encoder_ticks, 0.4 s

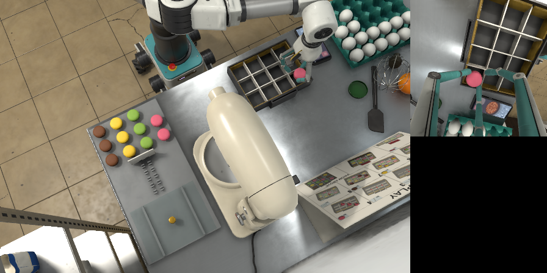R joints 111 -15 -99 57 110 -88 -93, 613 230 69, 0 0 -100, -96 29 0, 41, tips 0 -28 199, 20 12 198, -25 16 199. Torso joints 285. Base. Camera 966 -275 1189, -26 11 -96, 48 87 -3
3312,1878,919,2699,3298,1052,990,41,0,-28,199,20,12,198,-25,16,199,285,0,0,2048

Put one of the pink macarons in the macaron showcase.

3300,1881,913,2711,3289,1064,998,27,0,-23,198,20,12,198,-21,11,198,285,0,0,2048
